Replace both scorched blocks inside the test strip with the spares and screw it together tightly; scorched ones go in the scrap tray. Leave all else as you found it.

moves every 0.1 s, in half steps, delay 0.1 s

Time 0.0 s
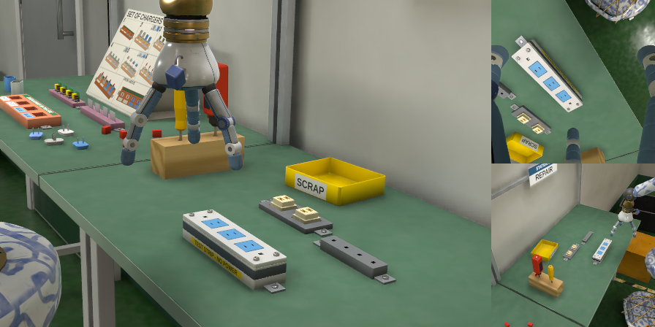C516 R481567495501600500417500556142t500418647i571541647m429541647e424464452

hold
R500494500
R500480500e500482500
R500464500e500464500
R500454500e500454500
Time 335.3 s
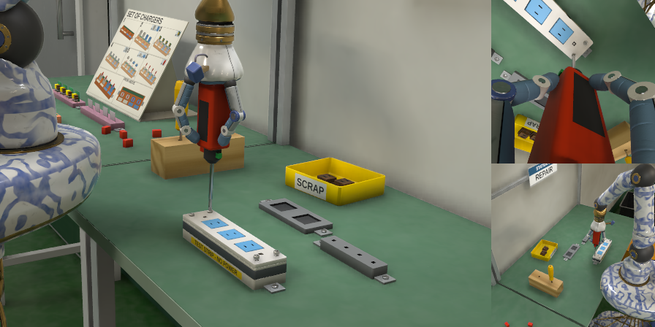C516 R489573539500600500430500572039t500475644i521516645m471508646e431453536

R513464482501506498500
R521478461500508500500i473474477m544490474
R537494443500510500500i470478477m542487474
R546500428500512500500
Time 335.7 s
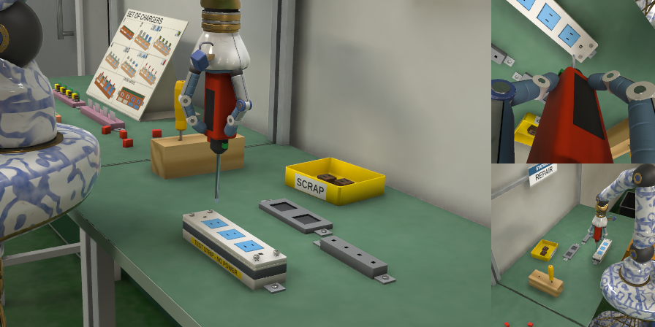C516 R492568533500600500433500574039t500474644i522514645m471508645e429452535

R553500413500514500500i467481476m540485475
R557498406500514500500e551520466
R560498405498514499500
R555498409498512499500
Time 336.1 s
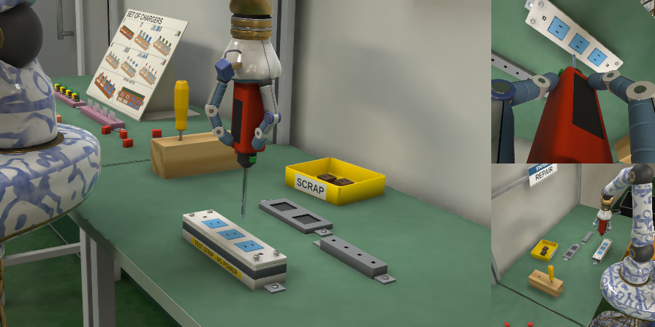C516 R504568514499600501441499580039t500474644i522515645m471508645e439456530

R550498418499512497500
R541500436499510497500
R531504453498506499500
R517504473498504499500
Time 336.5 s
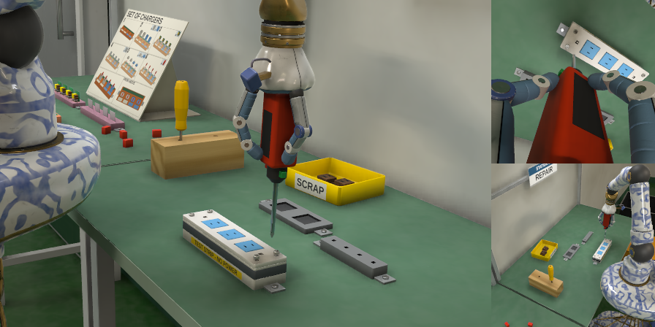C516 R513568498500600500447500585039t500474644i522515645m471508645e449461523

R507502488
Ri467482476m539485475
hold
hold
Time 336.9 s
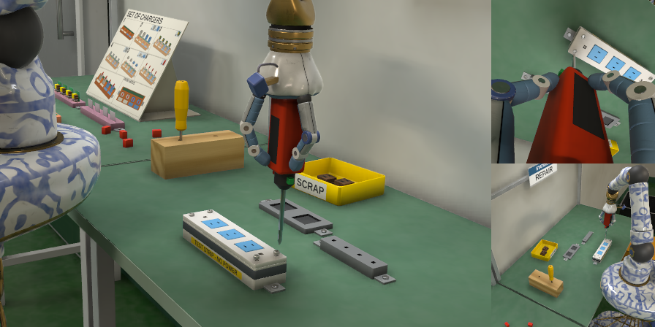C516 R515569496500600500448500586039t500474644i521515645m471508645e451463522

R495500497
R493504496
R495506497
R498506499
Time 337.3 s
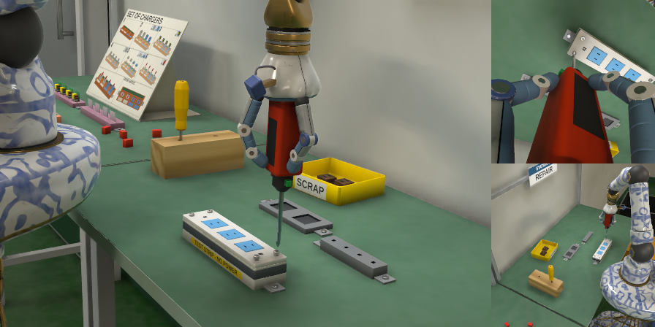C516 R514570495500600500448500585039t500474644i521515645m471508645e451463522

R498504499
R498504499
R499506502
R499508502
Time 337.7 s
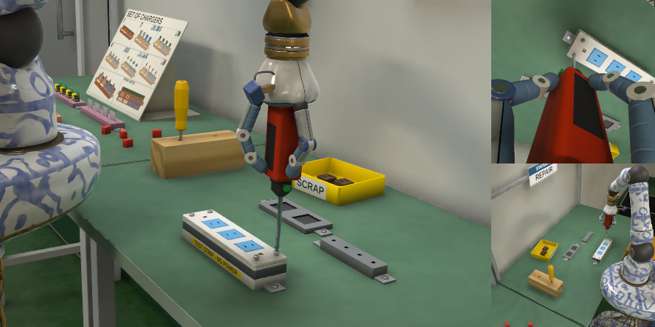C516 R514572495500600500448500585039t500475644i521515645m471508645e451463521

R500506500
hold
R500506500i467482477m539484475
hold
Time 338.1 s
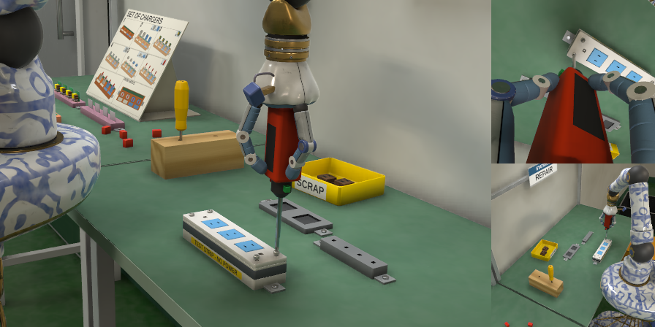C516 R514572495500600500448500585039t500475644i521515645m471508645e452464521

hold
R500506500
hold
hold
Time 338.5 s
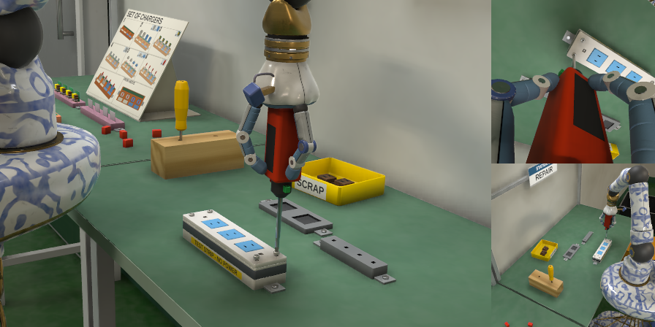C516 R514572495500600500448500585039t500475644i521515645m471507645e452464521

R500506500
hold
R500508500
hold
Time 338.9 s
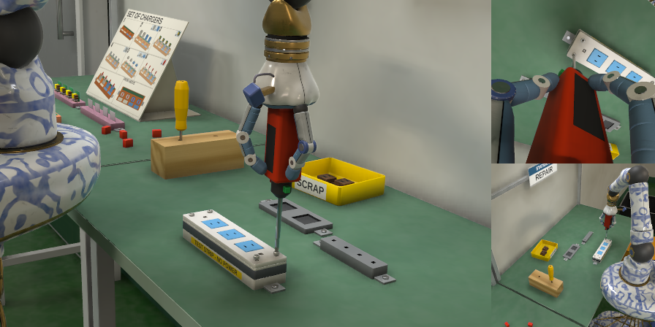C516 R514572495500600500448500585039t500475644i521515645m471507645e452464521

hold
hold
hold
hold
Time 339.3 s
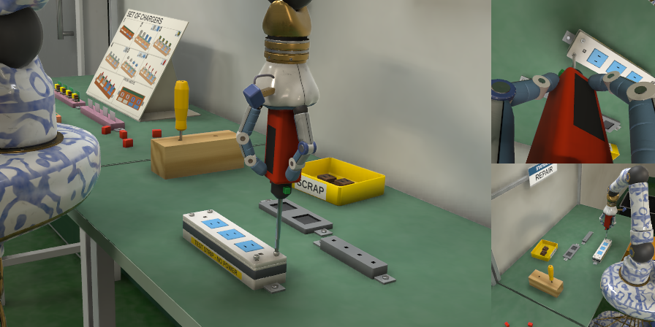C516 R514573495500600500448500585039t500475644i521515645m470507645e452464521

Ri466483477
hold
R500506500
hold
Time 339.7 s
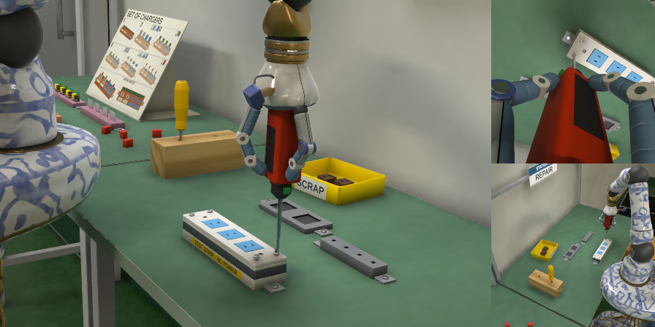C516 R514573495500600500448500585039t500475644i521516645m470507645e452464521

hold
hold
hold
hold
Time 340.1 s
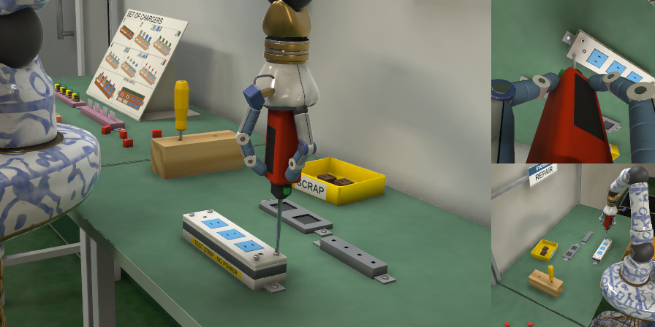C516 R514573495500600500448500585039t500475644i521516645m470507645e452464521

hold
hold
hold
hold
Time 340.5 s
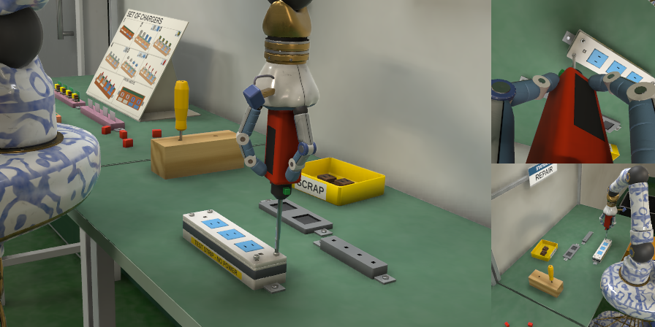C516 R514573495500600500448500585039t500475644i521516645m470507645e452464521

hold
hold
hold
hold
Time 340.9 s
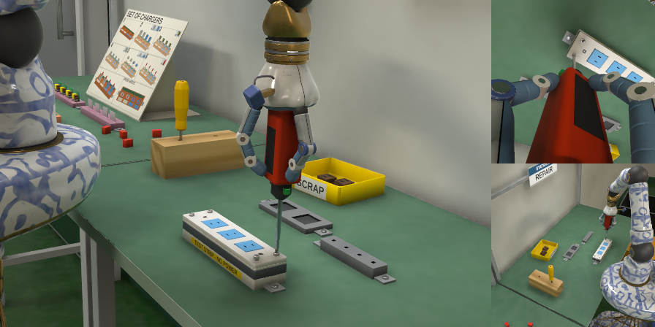C516 R514573495500600500448500585039t500475644i521516645m470507645e452464521

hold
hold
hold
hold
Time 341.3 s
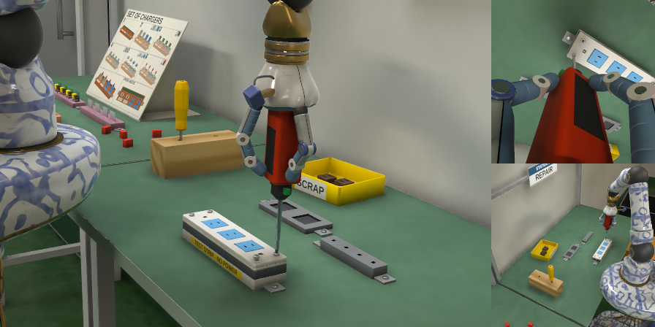C516 R514573495500600500448500585039t500475644i521516645m470507645e452464521

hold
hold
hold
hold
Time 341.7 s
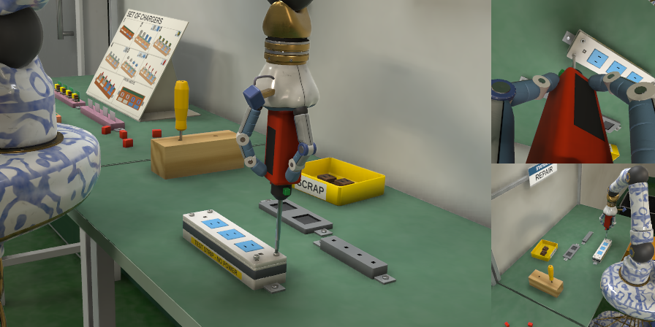C516 R514573495500600500448500585039t500475644i521516645m470507645e452464521

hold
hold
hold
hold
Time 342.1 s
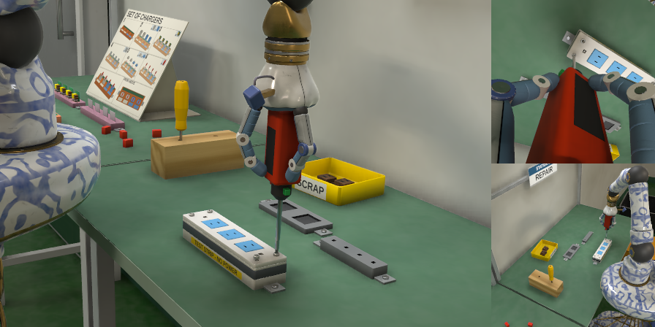C516 R514573495500600500448500585039t500475644i521516645m470507645e452464521

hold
R499504502
hold
R500506500
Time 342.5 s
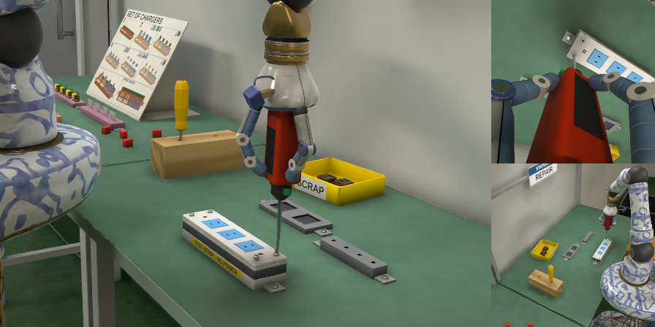C516 R514573495500600500448500585039t500475644i521516645m470507645e452464521

hold
hold
hold
hold
